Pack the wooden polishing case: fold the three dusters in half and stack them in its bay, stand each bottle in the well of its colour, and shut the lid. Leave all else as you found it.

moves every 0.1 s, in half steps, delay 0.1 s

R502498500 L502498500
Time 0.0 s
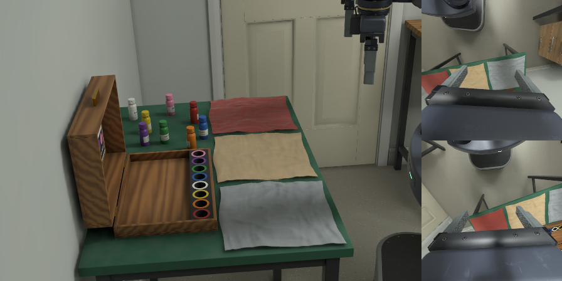C527 R586615622500600500477500403110e650584658 L577612530500600500477500403110e649581542

E492510
E472536
E448567
E430591
E427595
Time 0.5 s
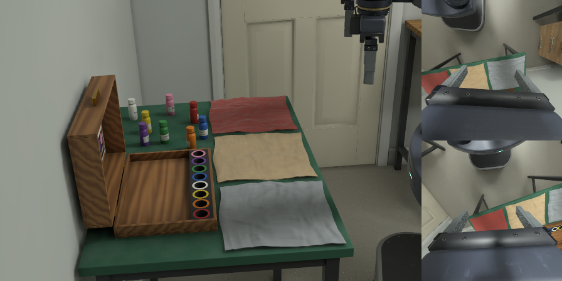C527 R586615622500600500477500403110e649584658 L577612530500600500477500403110e649581542

E440577
E464546
R502500502
hold
hold
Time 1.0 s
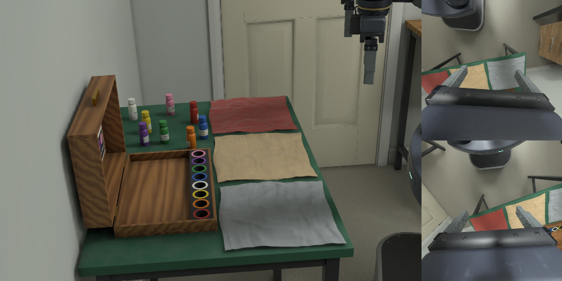C527 R586615622500600500477500403110e649584658 L577612530500600500477500403110e649581542

hold
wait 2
B502501501
B509503506
B520508513
B531513520
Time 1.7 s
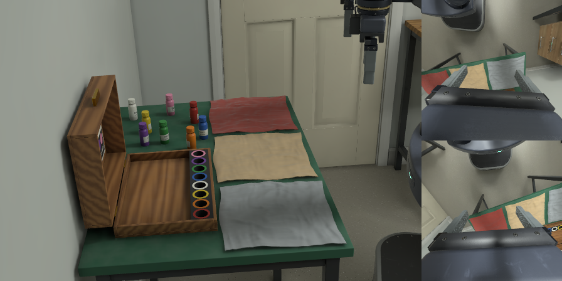C527 R585615621500600500478500403110e647584658 L576611529500600500477500403110e648581542

B541517526
B548520531
B554523535
B558525537
L502500500 B559525538
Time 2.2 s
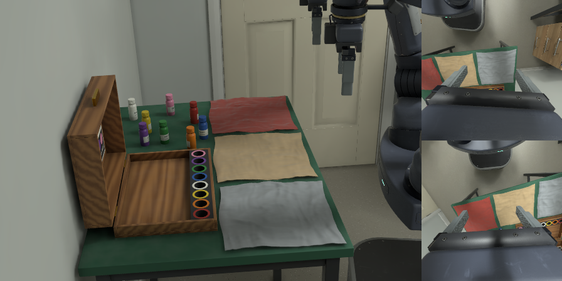C527 R558615607500600500488500401110e617584650 L559612515500600500488500401110e629581535

B557524537
B552522534
B547520530
B540517526
B529512519
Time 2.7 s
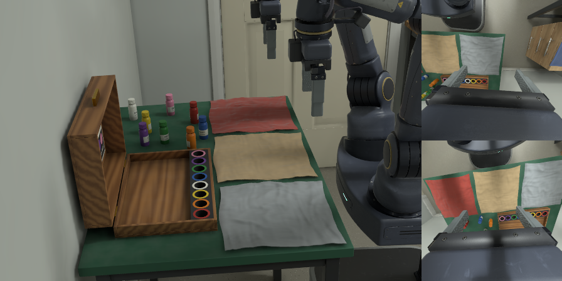C527 R526615584500600500501500400110e579584635 L540612493500600500501500400110e607581523

B518507512
B507502504
hold
hold
hold
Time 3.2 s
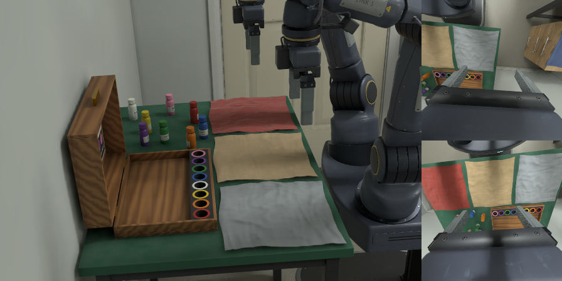C527 R518615577500600500505500400110e569584630 L535611487500600500505500400110e600581519

hold
hold
hold
R502504494500492500500 L500504502500508500500
R505510486500482500495 L498510502500518500495
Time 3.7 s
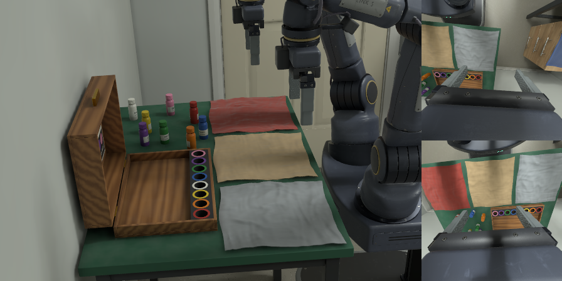C527 R517615577500600500505500400110e568584630 L535612486500600500505500400110e600581518

R505514478500474500500 L496516500500526500500
R505518472500468500491 L496520500500530500491
R507520470500466500500 L496522502500532500500
R507520472500466500497 L496524502500534502497
R507522472498466502500 L496526502500534502500
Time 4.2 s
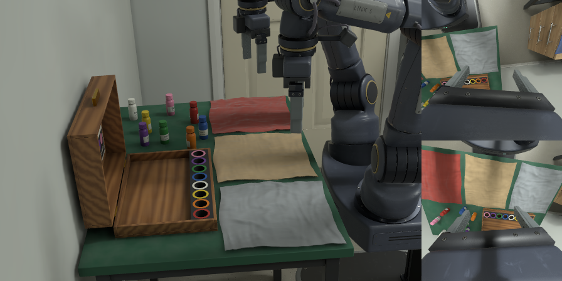C527 R518619571501600500529500404101e566585627 L533617486501600500481500402101e602581515

R505524472498468500496 L494526502500532500496
R505524470500468500500 L494526500498532500500
R505526470500468500496 L494528500500534500496
R509528472500466500500 L496530502500534500500
R507530472500466500495 L496532502500532500495
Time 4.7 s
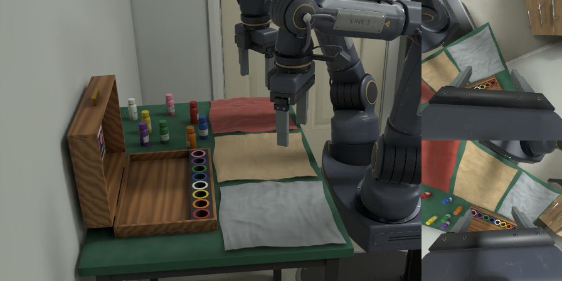C527 R519626562500600500558500418090e564586624 L531624486500600500451500413090e603582512

R505532472498466502500 L496532502500532502500
R507534472500468500495 L496536500500532502495
R507534472500468500500 L496536502500532500500
R508538468498466500495 L494540502500532500495
R507540470500468500500 L496542502500532500500
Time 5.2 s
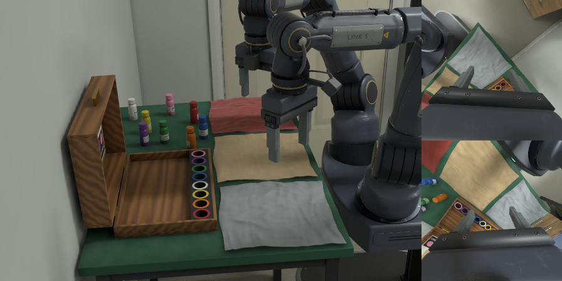C527 R521636554500600500581500441080e561587620 L529635486500600500426500432080e603582510

R507544472500468500494 L496546502498534502494
R507548470500466500500 L496548502500534502500
R507552470498466502493 L498554502500532500493
R510556468498468500500 L498560500500532500500
R510562468500468500493 L498564502500534500493
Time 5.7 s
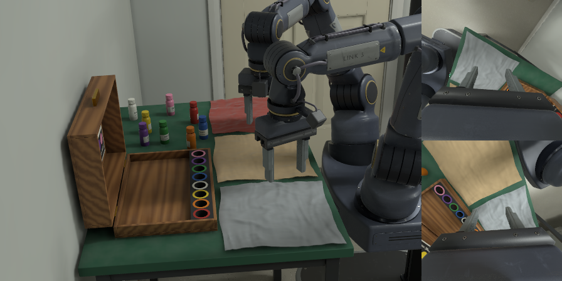C527 R522649546500600500595500469062e557590616 L528648486500600500409500458062e603583507

R507566470500470500500 L498566502500530500500
R509570472498472500500 L500570502498528502500
R507562478498478502500 L502564502500522502500
R507552484500484502496 L502554502500516500496
R507552486500486500500 L502552502500512500500
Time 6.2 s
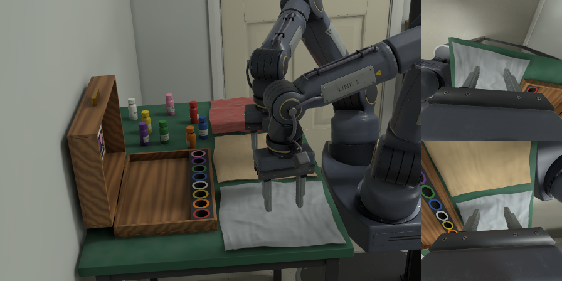C527 R524667537500600500600500495055e552594610 L527667486500600500401500485055e601585500

R505552488500488500500 L502550502500510500500
R504544492500492500500 L502542502500508500500e491514470
R506532496500496500500 L500532502500506502500e493512472
R504516498498498500500 L502516500
hold
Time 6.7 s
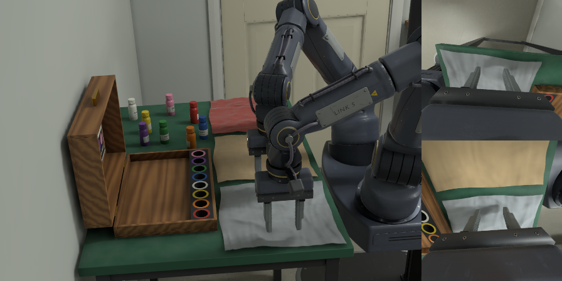C527 R525680534500600501600500505051e549597605 L527680486500600500400500494051e598588492

hold
hold
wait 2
R502496504 L502496504
hold
L502496502
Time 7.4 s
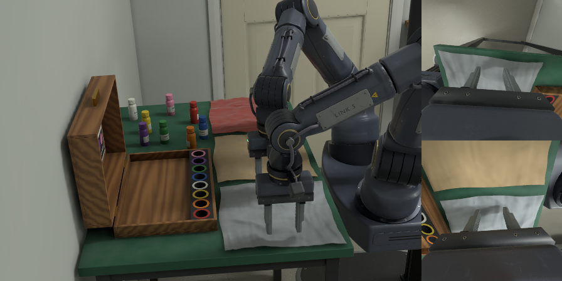C527 R526680534500600500600500505051e549597606 L527680486500600500400500494051e598588492

hold
hold
R502502502 L502502502
R502508502 L502508502
R502514502 L502514502
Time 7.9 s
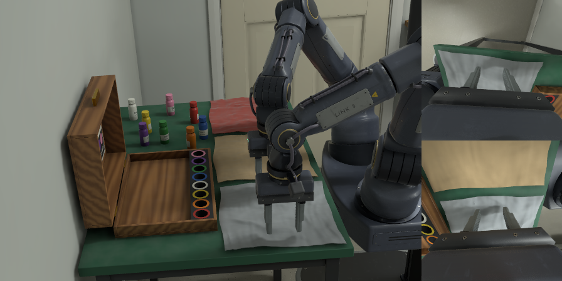C527 R526681534500600500600500505051e549597606 L527681486500600500400500494051e598588492

R502516502 L502516502
R502516502 L502516502
R502516502 L502514502
R500514502 L502512500
R500510500 L502510500
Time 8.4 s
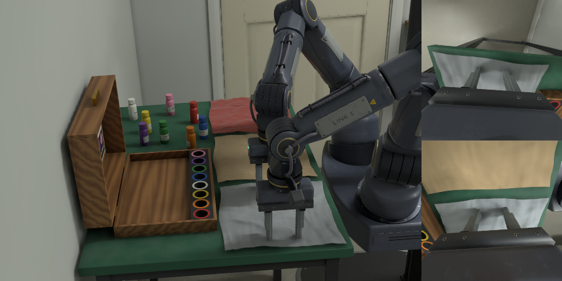C527 R526685534500600500600500505051e548598605 L527685486500600500400500494051e597590489

L502506502
R502500502
R502500502500500500497 L502500502500500500497
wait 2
R502500502500500500509 L502500502500500500509
hold
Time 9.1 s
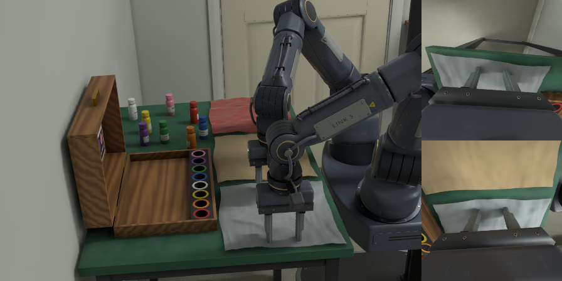C527 R526686534500600500600500505049e547599604 L527686486500600500400500494049e596590488

hold
hold
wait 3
R502500502500500500495 L502500502500500500495
hold
hold
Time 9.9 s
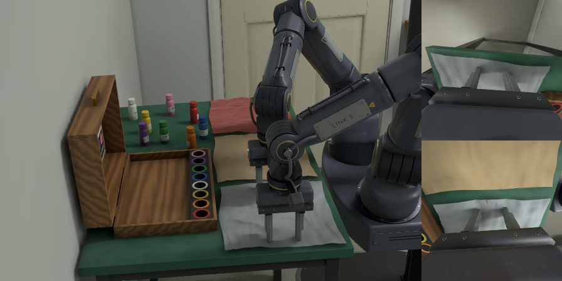C527 R526686534500600500600500505050e547599604 L527686486500600500400500495050e596590488

hold
hold
hold
R500500502500500500495 L502502502500500500495
hold
hold
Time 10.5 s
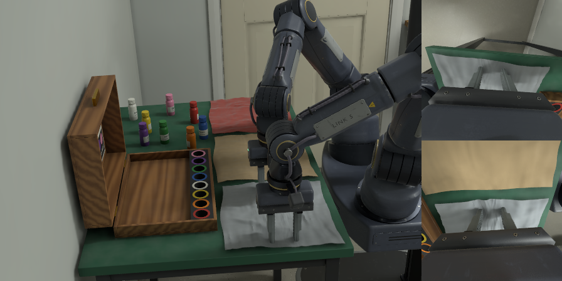C527 R526686534500600500600500505040e547599604 L527686486500600500400500495041e596590488

hold
R502500502500500502495 L502500502500500500494
hold
R502500502500500500497
R502500500500500500490
R502500500500500500497 L502502502500500500495
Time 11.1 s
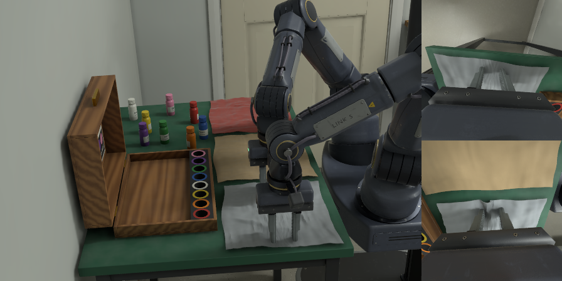C527 R526686534500600500600500505033e547599604 L527686486500600500400500495035e596590488

R502500502
hold
hold
R502500502500500500495 L502500502500500500494
hold
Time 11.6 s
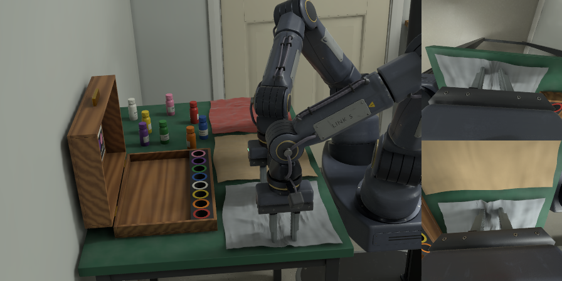C527 R526686534500600500600500505029e547599604 L527686486500600500400500495030e596590488

hold
hold
R502500500500500500495 L502502502500500500495
hold
hold
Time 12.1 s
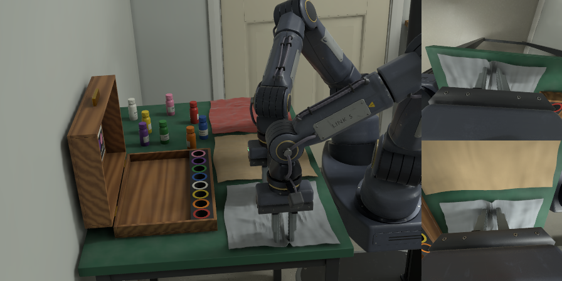C527 R526686534500600500600500505020e547599604 L527686486500600500400500494020e596590488

R500500502498500500495 L502500502500500500495
hold
R502502502 L502502502500500500497
hold
R502500502500500500495 L502500500500500500497
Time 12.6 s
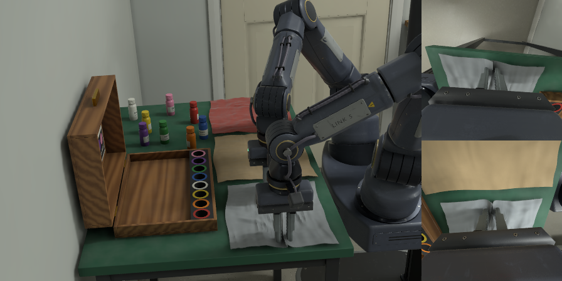C527 R526686534500600500600500505015e547599604 L527686486500600500400500494013e596590488

hold
R502502502500500500497
hold
L502502502500500500497
hold
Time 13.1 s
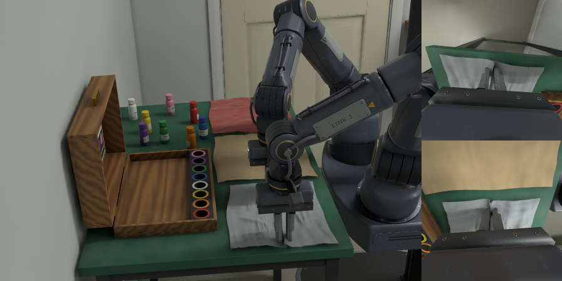C527 R526686534500600500600500505006e547599604 L527686486500600500400500494011e596590488

hold
hold
R500500502500500500495
hold
hold
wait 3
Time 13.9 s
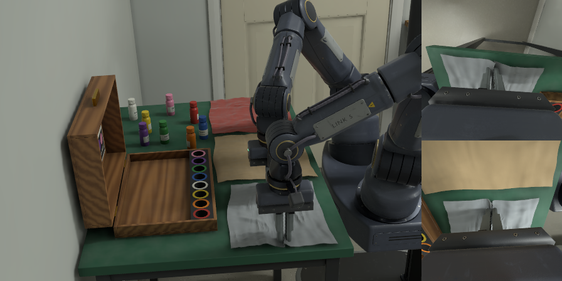C527 R526686534501600500600499505003e547599604 L527686486500600500400500494006e596590488

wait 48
R500488504 L500488502
R500474504 L502474502
R502460502 L504460502500500502495
R502452502 L504452502
R502450500 L502448502
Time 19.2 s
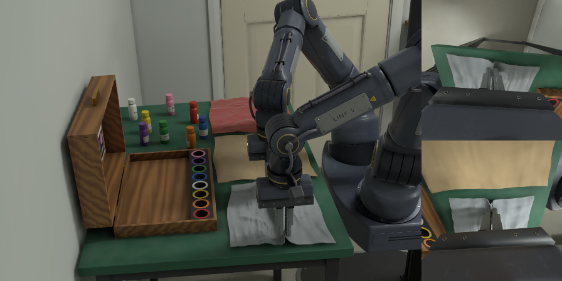C527 R525681534500600500600500505003e548598605 L527682486500600500400500494005e598588492

R502448500 L502448500
R500448500 L504450500
R500458502 L502458502
R500478502 L502476502
hold
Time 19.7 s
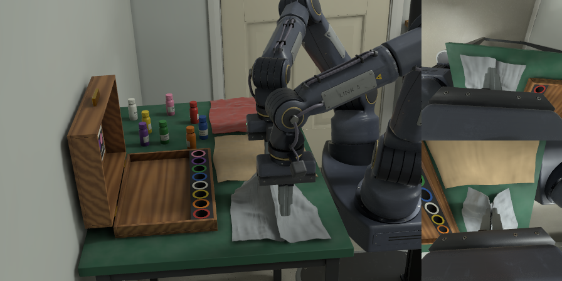C527 R525669534501600500600500505003e551595607 L528669486500600500400500494000e601585501

hold
R502498502 L502498502
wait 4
L500500506500500500510
L500502510500500500516
L499506514
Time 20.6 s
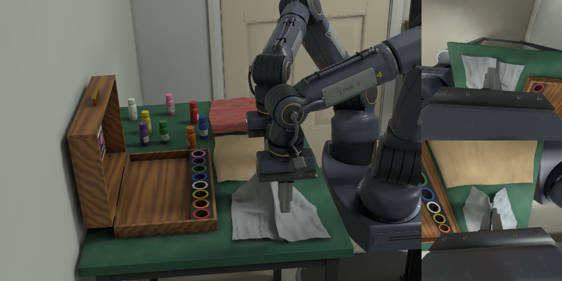C527 R525668534500600500600500505003e551595607 L528668486500600500400500494000e601585501

L497508516500500500526
L497510516
L497512514498500500528
L497512512
L500514510500500500509
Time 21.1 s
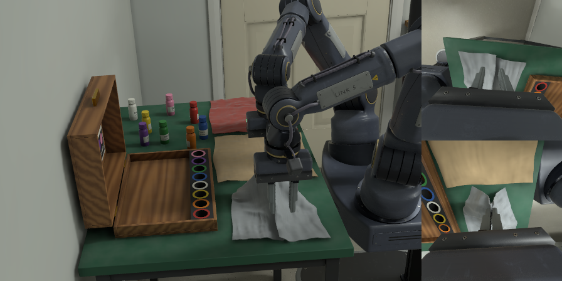C527 R525668534500600500600500505003e551595607 L527670490500600500400500494037e600585499

L500516508
L500516506
L502518504
L502522502
L502524502
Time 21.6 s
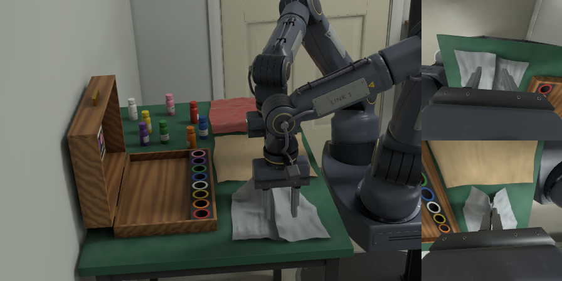C527 R525668534500600500600500505003e551595607 L526675491500600500400500494046e599587495

L502522500
L502520502
L502520502
L502518500
L502516500
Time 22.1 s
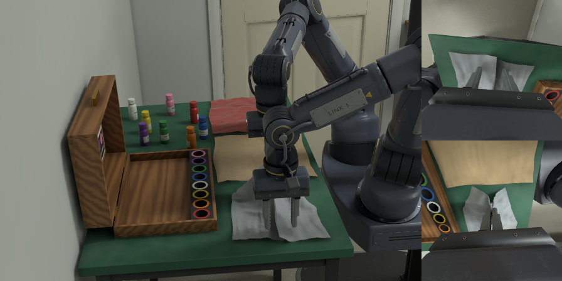C527 R525668534500600500600500505003e551595607 L526682492500600500400500494046e597589491

L502514502
L502514502
L500512502
L500508502
L502504502
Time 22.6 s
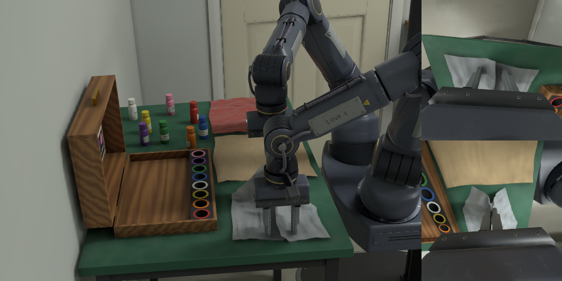C527 R525668534500600500600500505003e551595607 L526686491500600500400500494046e595590488

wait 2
L502502502500500500493
L502502502500500500490
L502500502500500500490
L502498502502500500490
hold
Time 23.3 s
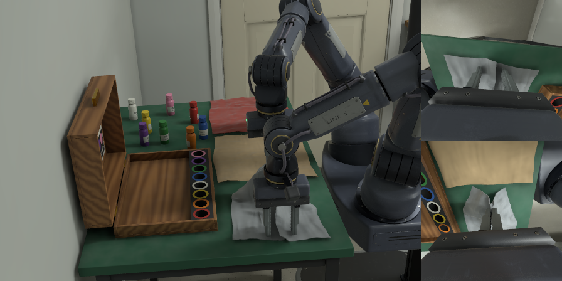C527 R525668534500600500600500505003e551595607 L526686491500600500400500495038e595590488

L502496502500500500490
hold
L502498500500500500490
L502498500500500500492
hold
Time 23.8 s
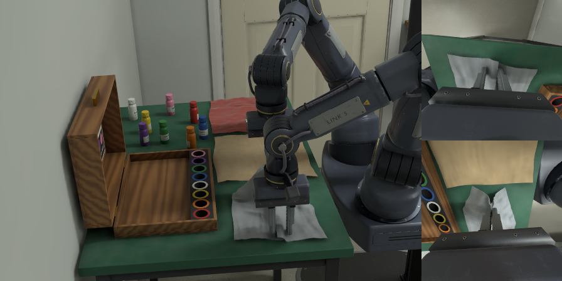C527 R525668534500600500600500505003e551595607 L526686491500600500400500494019e595590488

hold
L500498502500500500491
hold
L502498502
hold
L502498502500500500495
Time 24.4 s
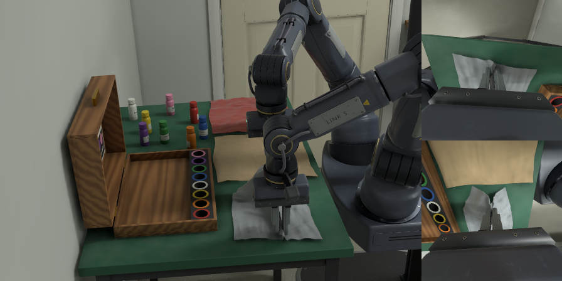C527 R525668534500600500600500505003e551595607 L526686491500600500400500494009e595590488

hold
hold
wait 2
L502498500498500502490
hold
L502498502500500500500
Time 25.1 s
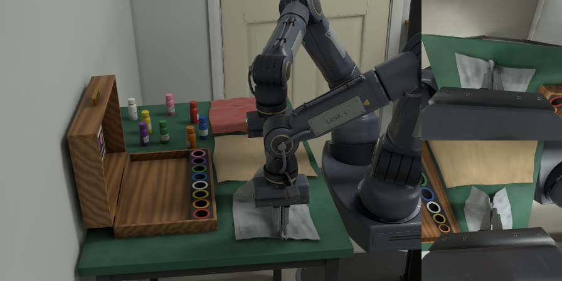C527 R525668534500600500600500505003e551595607 L526686491500600500400500495003e595590489

hold
hold
L502488498
L502478496
R502496502 L504468496
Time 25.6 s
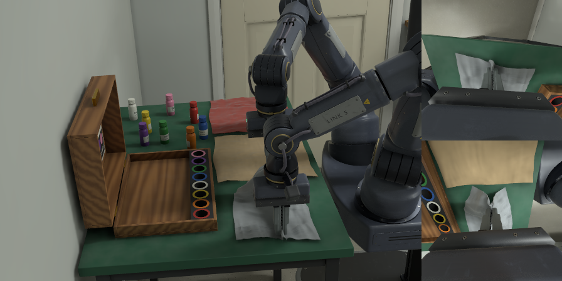C527 R525668534500600500600500505003e551595607 L526685491500600500400500495003e596590489

R500496502 L504462494
R500494502 L502458494
R500494502 L502460496
R500492502 L504460496
R500492500 L504458498
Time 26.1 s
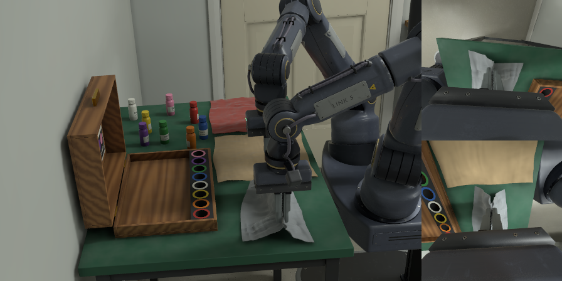C527 R525667534500600500600500505003e551595607 L527675489500600500400500494003e599587496

R500490500 L502458500
R498488502 L502460500
R498486502500500502500 L500460500
R500480504 L500458502500500502500
R498472504500500504500 L500458504500500504500
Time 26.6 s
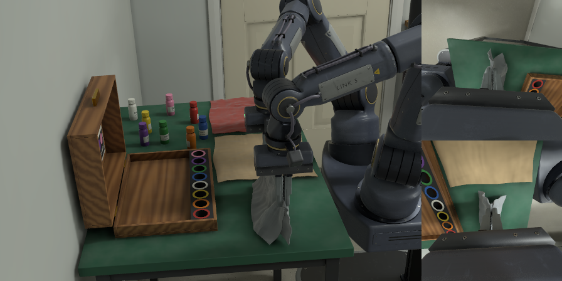C527 R524664534500600500600500505003e551595607 L527664489500600500400500494003e601584501

R498464506500500506500 L498460506500500506500
R496462506500500508500 L496464506500500506500e507492528
R496460506500500508500 L494466506500500508500e507492530
R494460508500500510500 L494466508500500510500
R491462512499500512500 L490466510499500512500
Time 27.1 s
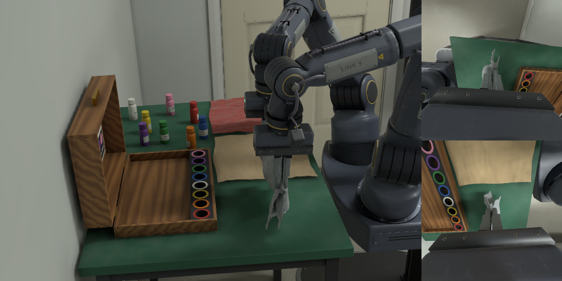C527 R523655535495600499600505505003e554593609 L525654490495600500400495494003e603582509

R483466513499500514500 L483468513497500514500
R475470517499500516500 L477472517499500516500
R469476519499500516500 L469476519499500516500
R467480520499500516500 L467480520499500516500
R465484520499500514500 L465484520499500514500
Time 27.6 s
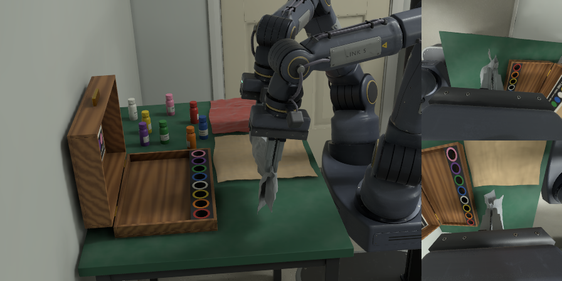C527 R517647538482598499598518505003e558590612 L520647493482598499402482495003e606581514

R467486520499500514500 L465486520499500514500
R465490520499500514500 L465490520499500514500
R465492520499500514500 L465490520499500514500
R465492520499500514500 L463492520499500514500
R465492520499500514500 L465494520499500514500
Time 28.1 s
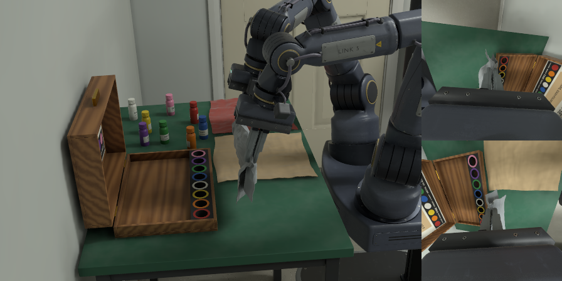C527 R507644544469595498595531505003e559589615 L510643498470595499405470495003e605582511

R469494519499500512500 L471496517499500512500
R477498515500500508500 L477496515500500510500
R490498508 L488498509
R498498504500500502500
hold
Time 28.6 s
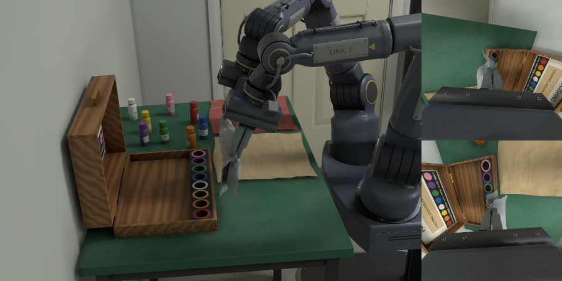C527 R500643547462592498592538505003e559588618 L502643502461592498408461495003e603583506

hold
hold
hold
hold
hold
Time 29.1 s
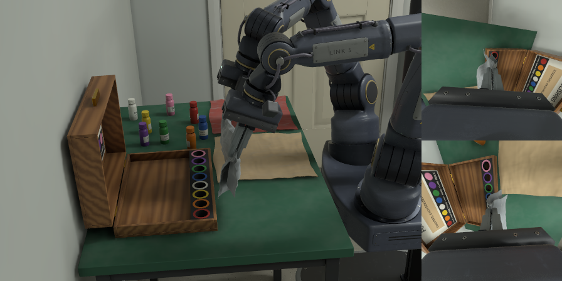C527 R500643547461592498592539505003e559588618 L502643502461592498408461495003e603583506

hold
hold
hold
hold
hold
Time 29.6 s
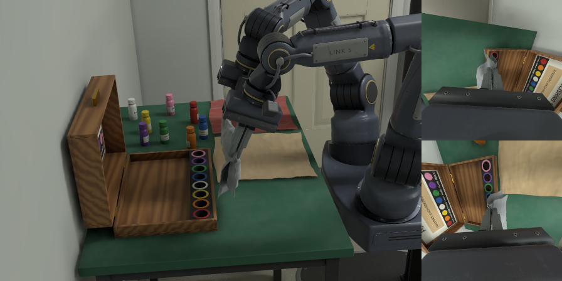C527 R500643547461592498592539505003e559588618 L502643502461592498408461495003e603583506

hold
hold
hold
hold
R500498504 L500498502
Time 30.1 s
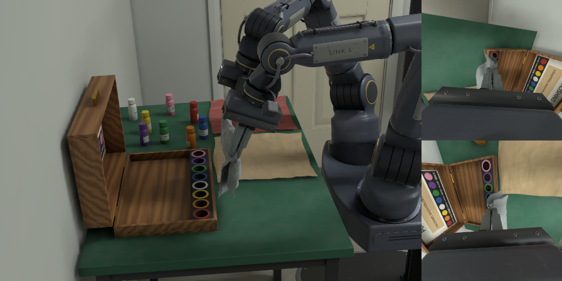C527 R500643547461592498592539505003e559588618 L502643502461592498408461495003e603583506

R490498510500500504500 L490498508498500502500
R477498515500500506500 L477500515498500506500
R465500522500500508500 L465504522500500508500
R457498528500500508500 L457504526500500510500e458536414
R453498528500500510500 L453504526500500510500e450538422
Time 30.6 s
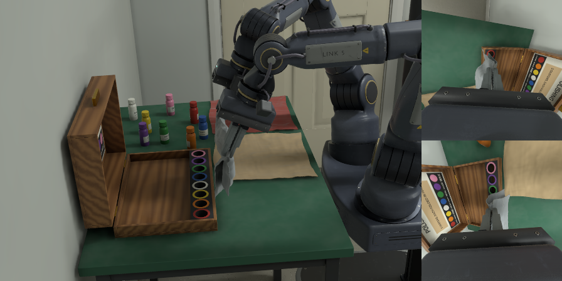C527 R495643550458591498591542505003e558588620 L497643505458591498409458495003e600586498

R453500526500500510500 L453504526500500510500
R453502526500500510500 L453504528500500510500
R453502526500500510500 L453506526500500510500
R453502524500500508500 L451506524500500510500
R451502522500500508500 L451508522500500508500
